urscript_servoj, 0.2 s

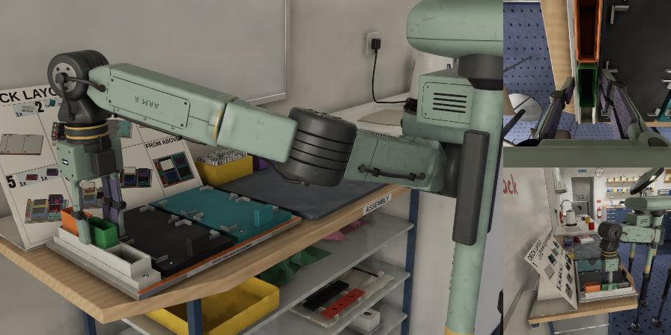R joints -92 106 81 67 79 104 23, 553 513 69, 0 -1 -100, 1 -100 1, 40. Torso joints 580. Base. Camera -168 905 403, 66 -69 -29, -73 -69 -2
servoj([-1.6101, 1.8430, 1.4152, 1.1627, 1.3714, 1.8211, 0.3931])
rq_move(170)
set_torso([0.580])
set_base([0.000, 0.000, 0.0000])

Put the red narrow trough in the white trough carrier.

servoj([-1.6027, 1.8705, 1.3997, 1.1495, 1.3540, 1.8471, 0.3896])
